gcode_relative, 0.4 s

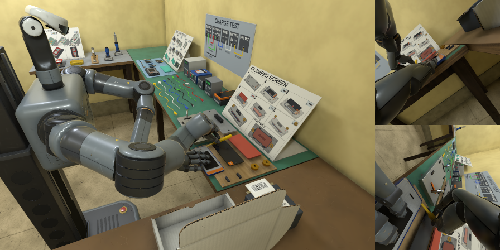R 611 -127 843, 65 -9 -76, 13 99 0, 3, tips 16 35 123, 24 56 125, 6 53 124, -14 43 57. L 446 -206 764, 36 0 -93, -93 -1 -36, 29, tips 57 -103 74, 33 -143 96, 6 -153 101, -22 -144 96. Base. Camera 228 -766 1398, 30 78 -55, 93 -36 0

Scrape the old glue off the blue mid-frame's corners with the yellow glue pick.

T1 G91 G1 X-3.3 Y7.3 Z-0.1 A0.0 B0.0 C0.0 S0.0
T2 G91 G1 X0.0 Y0.0 Z0.0 A0.0 B0.0 C0.0 S13.5
T2 M100 (middle) 0.0 0.5 0.9
T2 M100 (ring) 0.0 -0.5 1.1
